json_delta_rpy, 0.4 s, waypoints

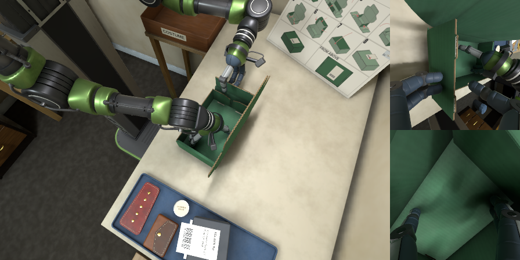R 511 -51 16, 1 -2 -100, -76 -65 0, 126, tips 0 -75 146, 12 73 147, -12 73 147. L 505 95 133, 5 -57 -82, -14 -82 55, 42, tips 0 31 130, 12 -28 130, -12 -28 130. Base. Camera 628 -261 706, -25 28 -93, 87 48 -9

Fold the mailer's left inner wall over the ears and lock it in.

{"right": {"position": {"x": -2.8, "y": 1.6, "z": -13.4}, "rotation": {"roll": 0.9, "pitch": -0.7, "yaw": 0.0}, "grip": 0.92, "thumb": {"thumb_x": 0.0, "thumb_y": 1.4, "thumb_z": -0.1}, "index": {"index_x": 0.0, "index_y": -6.4, "index_z": 2.5}, "middle": {"middle_x": 0.0, "middle_y": -23.0, "middle_z": 6.2}}, "left": {"position": {"x": 18.1, "y": 100.1, "z": 13.0}, "rotation": {"roll": -5.7, "pitch": -3.7, "yaw": -0.8}, "grip": 0.41, "thumb": {"thumb_x": 0.0, "thumb_y": 5.0, "thumb_z": 3.0}, "index": {"index_x": 0.0, "index_y": -6.0, "index_z": 4.2}, "middle": {"middle_x": 0.0, "middle_y": -5.9, "middle_z": 3.8}}, "base": {"forward": 0.0, "left": 0.2, "turn_left": 0.0}}
